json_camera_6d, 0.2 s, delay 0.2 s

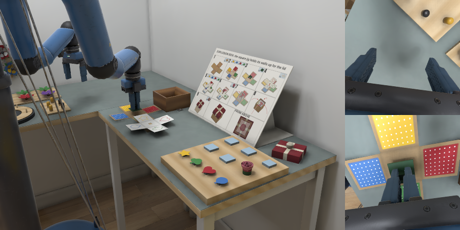R -164 -40 1442, 3 93 38, 87 -21 45, 11. L -459 -178 1566, 3 93 37, -86 -17 49, 94. Base. Camera 533, -3 -93 -37
{"right": {"position": [-0.164, -0.040, 1.442], "rotation": [-0.499, -0.314, 0.807, 0.866, -0.212, 0.453], "gripper": 0.011}, "left": {"position": [-0.459, -0.178, 1.566], "rotation": [-0.513, 0.332, -0.792, -0.858, -0.166, 0.486], "gripper": 0.094}, "base": [0.000, 0.000, 0.000]}

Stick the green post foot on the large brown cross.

{"right": {"position": [-0.162, -0.029, 1.446], "rotation": [-0.492, -0.315, 0.812, 0.870, -0.209, 0.446], "gripper": 0.008}, "left": {"position": [-0.459, -0.178, 1.566], "rotation": [-0.513, 0.332, -0.792, -0.858, -0.166, 0.486], "gripper": 0.094}, "base": [0.000, 0.000, 0.000]}
